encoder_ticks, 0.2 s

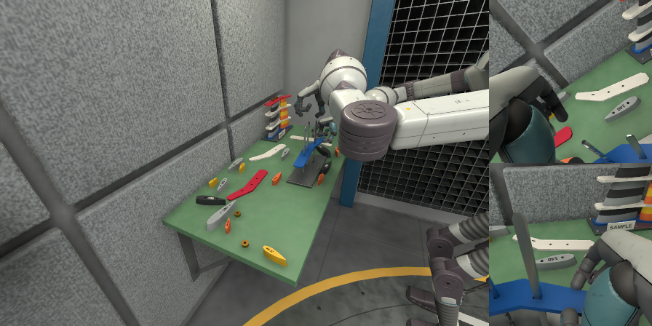R joints 82 52 -73 123 26 -70 110, 707 -102 920, 22 46 -86, 90 -43 0, 16, tips 25 32 134, 26 82 135, 8 55 79. L joints 107 33 -73 109 53 -93 69, 740 16 1092, -2 0 -100, -100 1 2, 35, tips 23 -20 140, 23 -97 143, 8 -54 93. Torso joints 457. Base. Camera 462 1007 1422, 48 -73 -49, -85 -51 -8
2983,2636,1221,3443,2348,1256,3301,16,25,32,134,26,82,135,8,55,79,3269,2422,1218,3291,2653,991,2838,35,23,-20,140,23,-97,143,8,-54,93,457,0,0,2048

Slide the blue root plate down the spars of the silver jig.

2955,2632,1217,3427,2318,1277,3306,0,25,39,131,27,72,132,8,55,78,3269,2421,1217,3291,2653,991,2838,36,23,-20,140,23,-97,143,8,-54,93,457,0,0,2048
